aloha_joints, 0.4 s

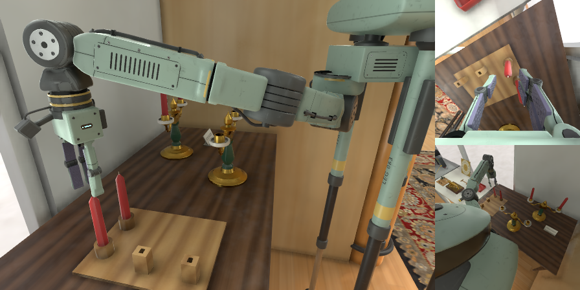R joints -53 105 84 53 -98 -104 130, 810 286 189, 0 0 -100, 75 -66 0, 44. Torso joints 611. Base. Camera 567 716 440, -1 -92 -38, -100 1 0
[-0.933, 1.825, 1.458, 0.921, -1.710, -1.813, 2.274, 0.37, 0.611, 0.000, 0.000, 0.000]

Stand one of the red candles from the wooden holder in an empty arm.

[-0.963, 1.751, 1.464, 1.000, -1.668, -1.759, 2.237, 0.37, 0.611, 0.000, 0.000, 0.000]
